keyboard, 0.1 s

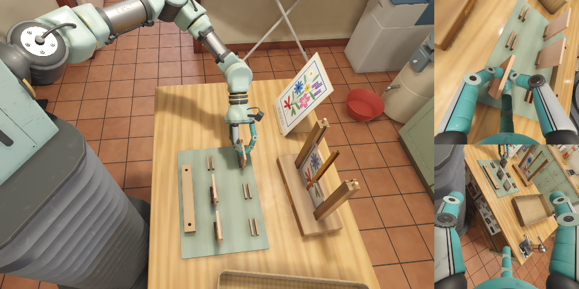R -319 429 -92, 59 55 59, 72 -3 -70, 142, tips 0 -82 147, 71 41 147, -71 41 147. L 87 730 439, 8 70 -71, -42 -62 -66, 2, tips 0 6 146, 13 -7 147, -6 -3 146. Base. Camera 802, 1 84 53, 100 -1 0

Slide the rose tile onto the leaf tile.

L> r3 z2
